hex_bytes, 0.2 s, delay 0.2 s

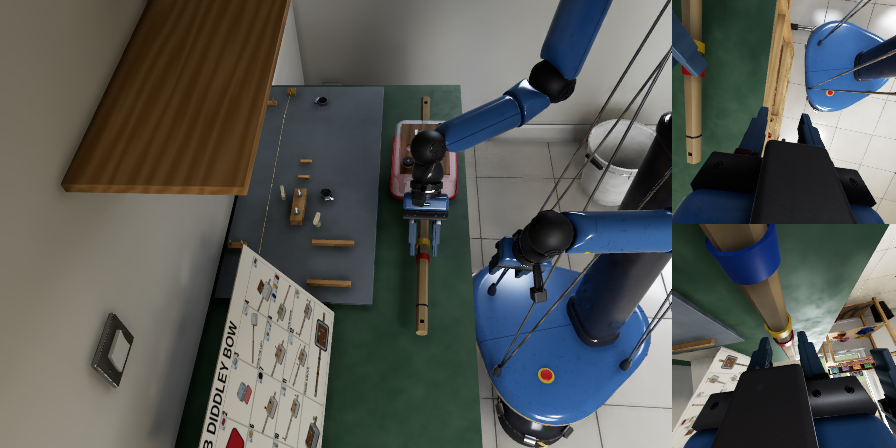R 111 1071 714, -7 77 -63, 99 0 -11, 38. L 276 1052 644, -14 95 28, 98 17 -9, 44. Base. Camera 1142, -6 80 59, 100 8 0

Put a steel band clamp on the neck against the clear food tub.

9626F365C8299496D6981800800800800800800877800800800
